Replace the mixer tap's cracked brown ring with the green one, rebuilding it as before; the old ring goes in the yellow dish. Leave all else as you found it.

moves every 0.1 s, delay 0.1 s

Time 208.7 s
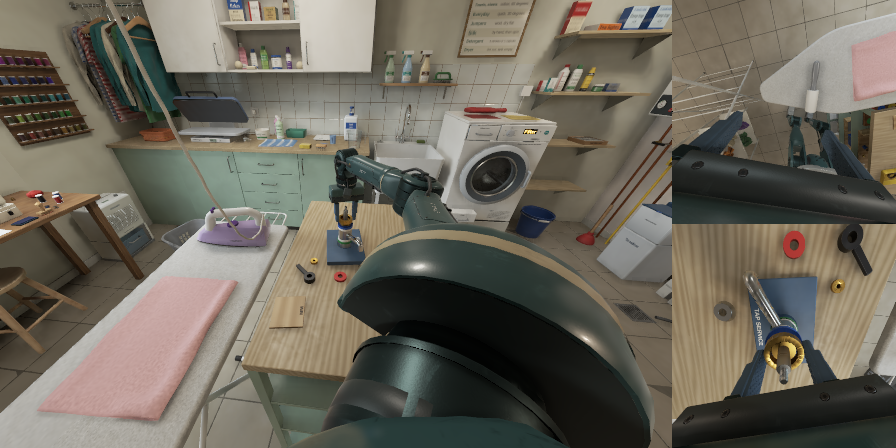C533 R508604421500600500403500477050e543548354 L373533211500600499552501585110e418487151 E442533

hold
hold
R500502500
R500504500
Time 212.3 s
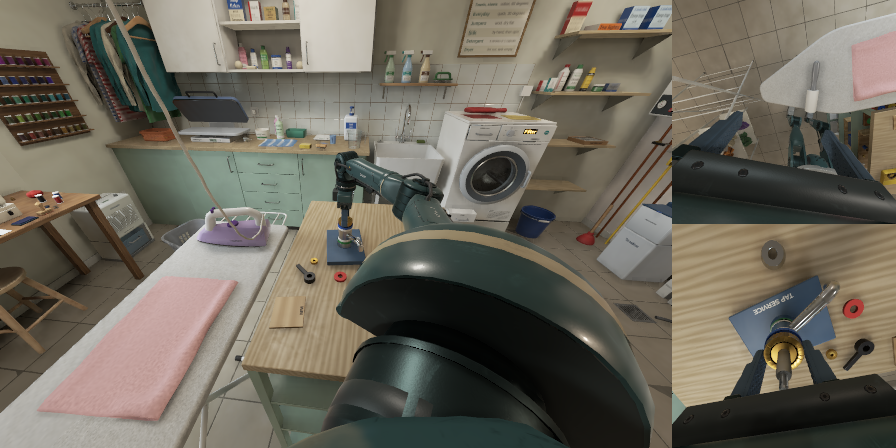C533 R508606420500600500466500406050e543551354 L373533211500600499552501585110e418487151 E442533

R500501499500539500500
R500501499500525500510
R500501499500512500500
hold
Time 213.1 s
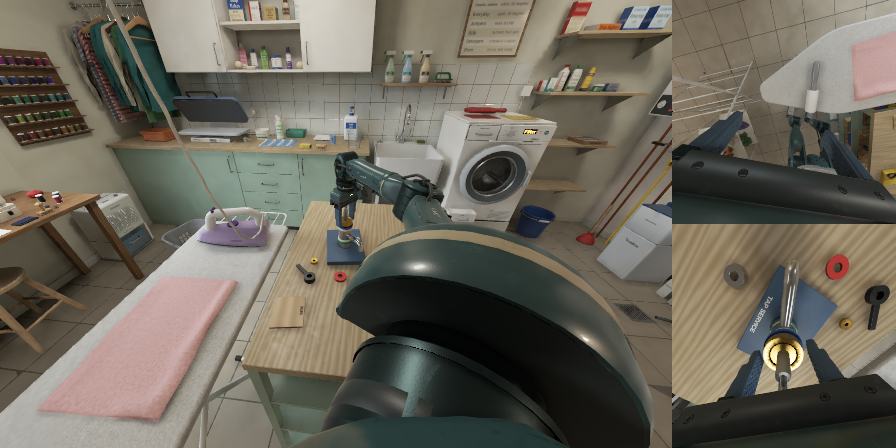C533 R508606420500600500441500419060e543551353 L373533211500600499552501585110e418487151 E442533

R500500500500449499500
R500500500500447500500
R500500500500446500500
R500500500500446500500
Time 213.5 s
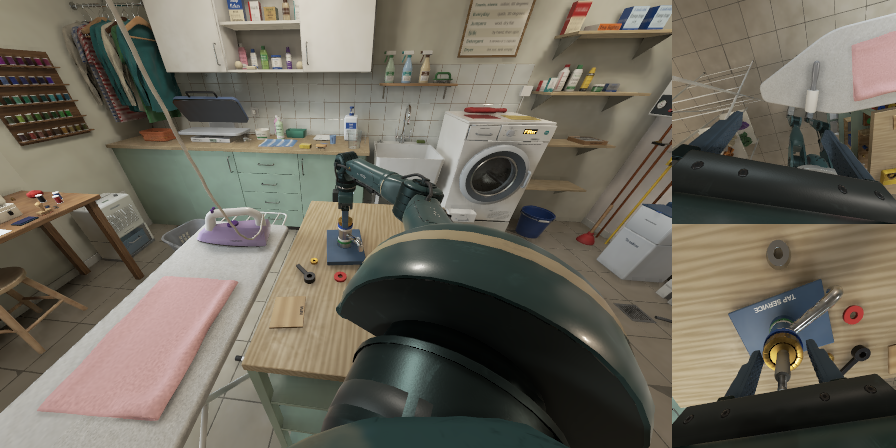C533 R508606420500600500513500401060e543551354 L373533211500600499552501585110e418487151 E442533

R500500500500447500500
R500500500500447500500
R500500500500446500500
R500499500500446500500
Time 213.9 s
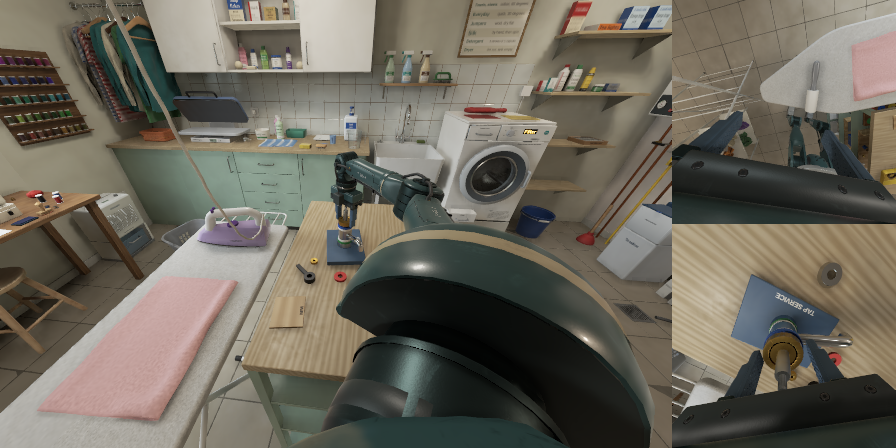C533 R508606420500600500580500439060e543550354 L373533211500600499552501585110e418487151 E442533

R500499500500447500500
R500500500500447500500
R500501500500446500500
R500501500500446500500
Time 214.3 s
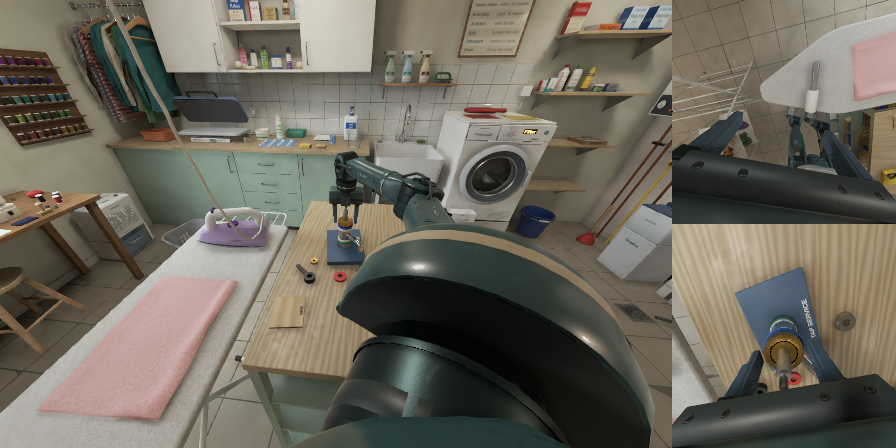C533 R508606420500600500599500513060e543550354 L373533211500600499552501585110e418487151 E442533

R500500500500447500500
R500500500500447500500
R500500500500447500500
R500500501500446500500
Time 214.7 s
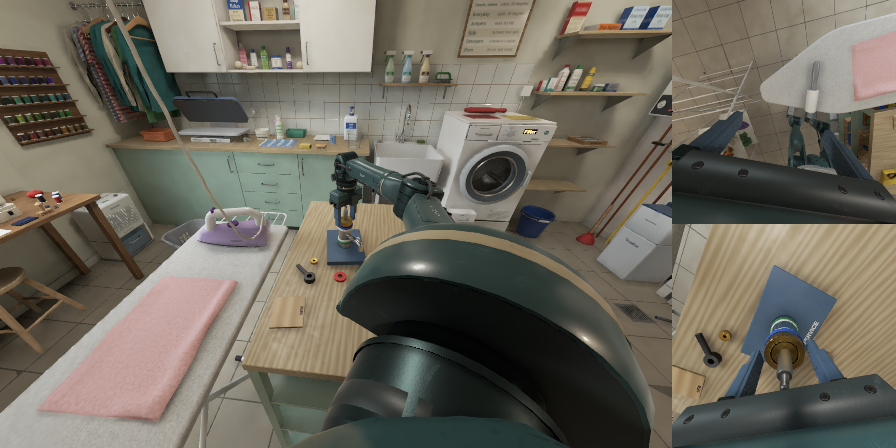C533 R508606420500600500561500579060e543550354 L373533211500600499552501585110e418487151 E442533

R500499501500446500500
R500500500500446500500
R500500499500447500500
R500500500500447500500
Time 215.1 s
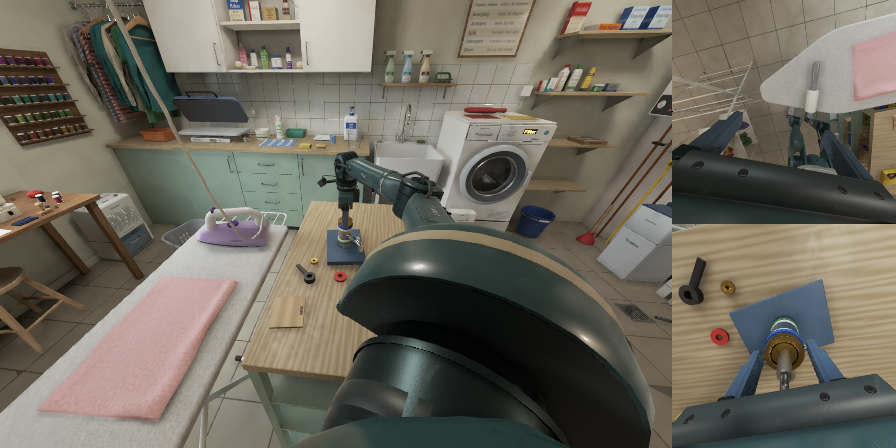C533 R508606420500600500487500599060e543550354 L373533211500600499552501585110e418487151 E442533

R500500500500446500500
R500500500500450500500
R500500500500468500500
hold
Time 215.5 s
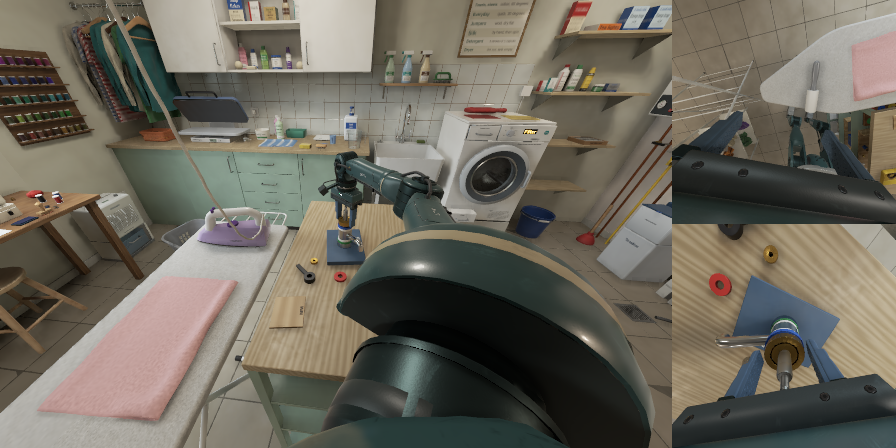C533 R508606420500600500429500570060e543550354 L373533211500600499552501585110e418487151 E442533

hold
R500500500500500500481
hold
hold
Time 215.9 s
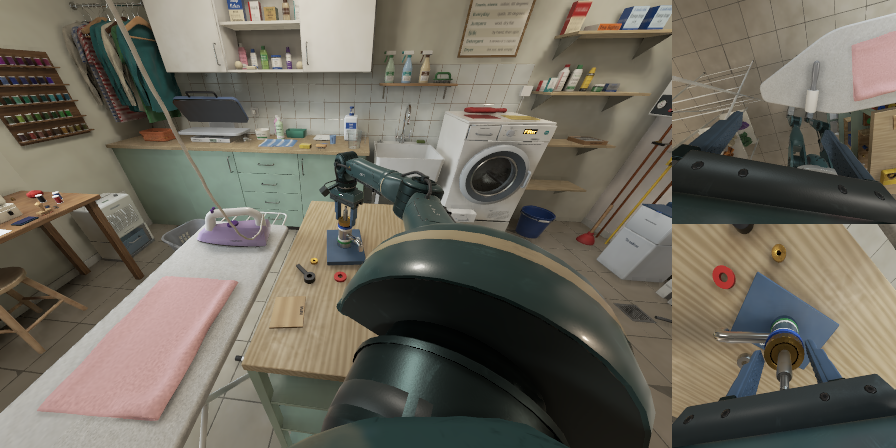C533 R508606420500600500427500569050e543550354 L373533211500600499552501585110e418487151 E442533

hold
hold
hold
R500500500500523500500
R500500500500547500500
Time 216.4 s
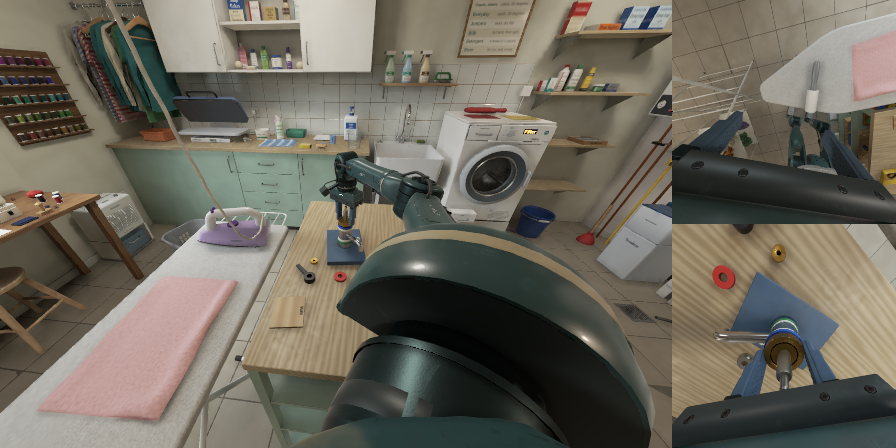C533 R508606420500600500436500577050e543550354 L373533211500600499552501585110e418487151 E442533

R500500500500557500500
R500500499500556500500
R501500499500556500500
R501500499500557500500
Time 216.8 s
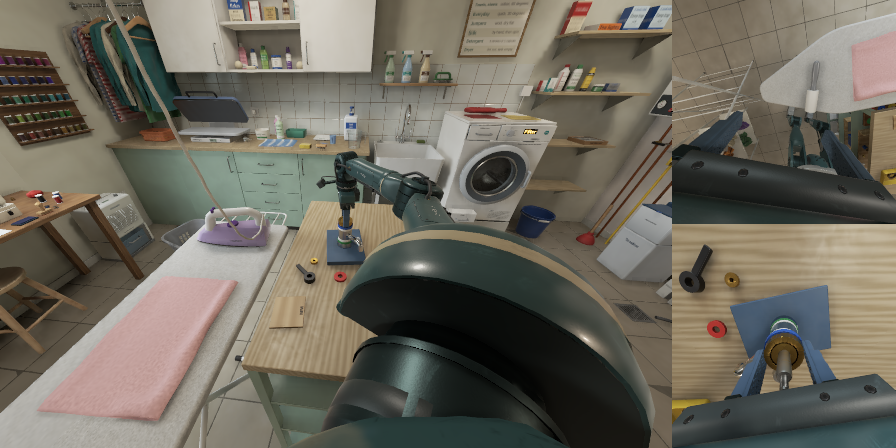C533 R508606420500600500513500599050e543550354 L373533211500600499552501585110e418487151 E442533

R501500499500557500500
R500500499500557500500
R500500499500557500500
R500500499500557500500
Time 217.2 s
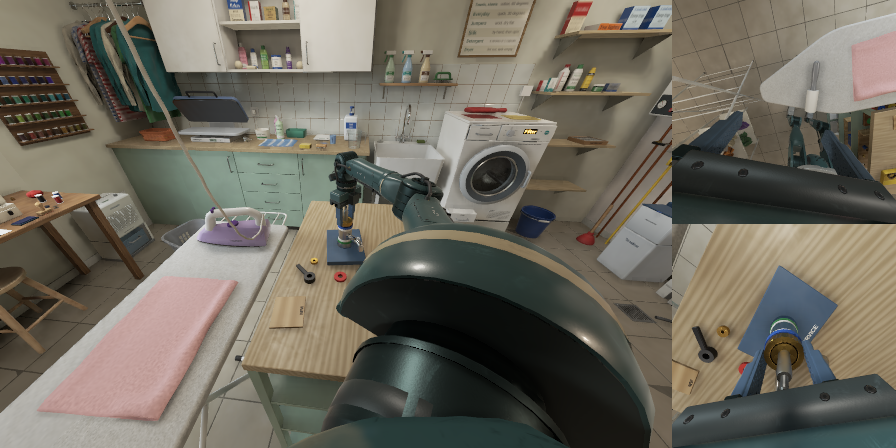C533 R508606420500600500583500556050e543550354 L373533211500600499552501585110e418487151 E442533

R500500499500557500500
R500500499500557500500
R500500499500557500500
R500500499500556500500
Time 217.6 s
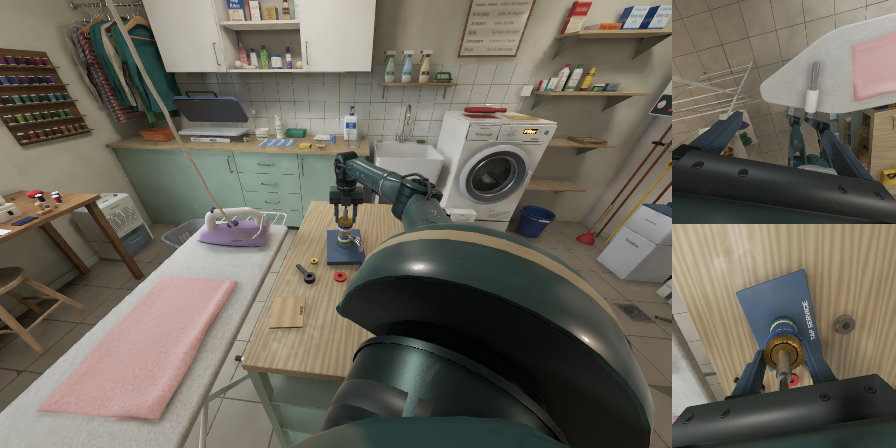C533 R508606420500600500597500476050e543551354 L373533211500600499552501585110e418487151 E442533

R500500499500556500500e502497499
R500500499500557500500
R500500499500557500500
R500500499500557500500
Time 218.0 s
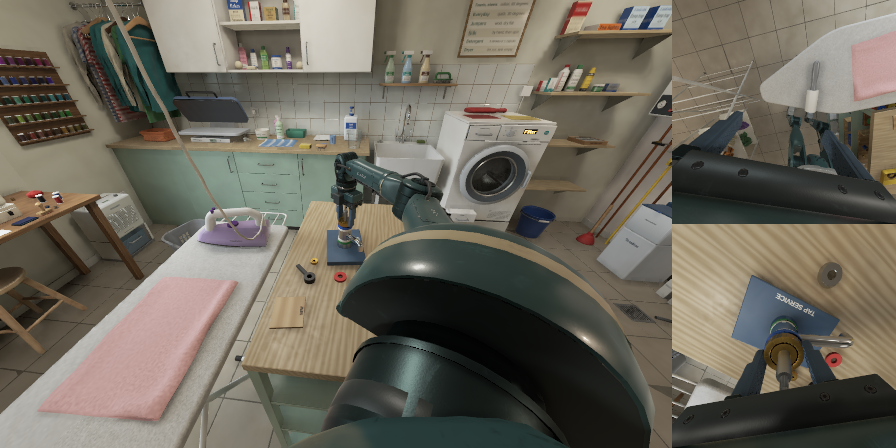C533 R508606420500600500548500412050e543550354 L373534211500600499552501585110e418487151 E442533

R499500499500557500500
R499500499500557500500
R499500499500557500500
R499500499500554500500
